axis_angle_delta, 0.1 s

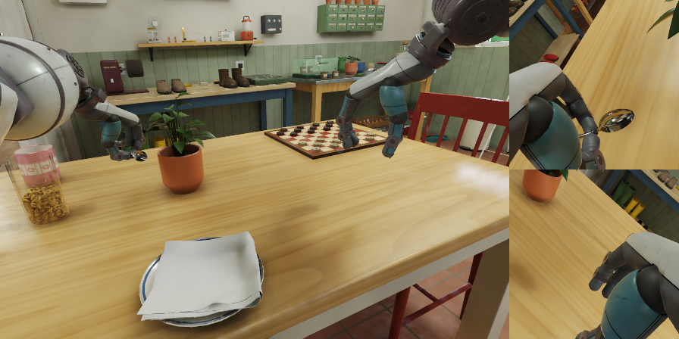R 572 -250 126, 1 0 -100, 97 26 1, 60, tips 21 18 154, 30 98 155, 6 98 155. L 968 182 49, 1 0 -100, -70 71 -1, 0, tips 24 -47 132, 28 -65 135, 9 -55 81. Camera 171 171 302, 85 -37 -38, -42 -91 -4

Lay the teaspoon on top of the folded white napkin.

right position: 0.0 0.0 0.0; gripper: 6.0; thumb: 0.0 0.0 0.0; index: 0.0 0.0 0.0; middle: 0.0 0.1 0.0
left position: 0.0 0.0 0.0; rotation: -0.79 0.61 -0.01 0.4; thumb: 0.0 -0.2 -0.1; index: 0.1 0.2 -0.1; middle: 0.0 0.0 0.0
